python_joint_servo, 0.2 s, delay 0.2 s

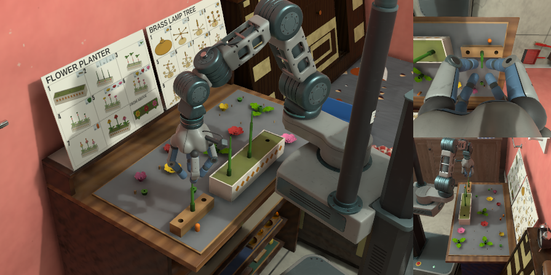R joints -1 -80 20 103 0 57 24, 286 381 182, 0 0 -100, 54 84 0, 28, tips 0 -24 158, 24 0 157, 0 23 158, -24 0 158. Torso joints 586. Camera -588 1130 1089, 61 -56 -57, -67 -74 1
arm.servo_j([-0.016, -1.397, 0.353, 1.799, -0.002, 0.990, 0.420])
arm.gripper.move(0.028)
arm.move_thumb(0.000, -0.024, 0.158)
arm.move_index(0.024, 0.000, 0.157)
arm.move_middle(0.000, 0.023, 0.158)
arm.move_ring(-0.024, 0.000, 0.158)
torso.move(0.586)

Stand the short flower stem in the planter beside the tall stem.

arm.servo_j([-0.010, -1.405, 0.452, 1.851, -0.002, 0.839, 0.421])
arm.move_thumb(0.000, -0.023, 0.158)
arm.move_index(0.023, 0.000, 0.157)
